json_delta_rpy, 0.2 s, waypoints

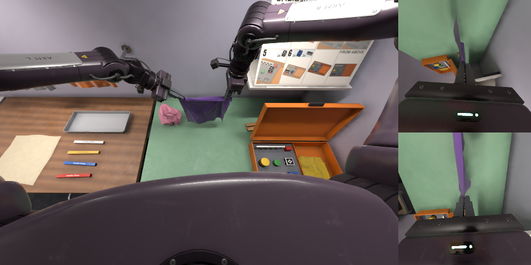R 522 -172 267, 1 10 -99, 99 -11 0, 2. L 546 33 265, 3 -72 -70, 94 -21 26, 2. Base. Head -6 62. Camera 121 -6 712, 47 -5 -88, -10 -99 0

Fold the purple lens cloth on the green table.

{"right": {"position": {"x": -3.9, "y": -0.3, "z": -19.6}, "rotation": {"roll": -0.1, "pitch": 0.0, "yaw": 0.0}, "grip": 0.04}, "left": {"position": {"x": -5.1, "y": -0.5, "z": -20.6}, "rotation": {"roll": 0.9, "pitch": -0.5, "yaw": 0.0}, "grip": 0.00}, "base": {"forward": -0.2, "left": 0.0, "turn_left": 0.0}}
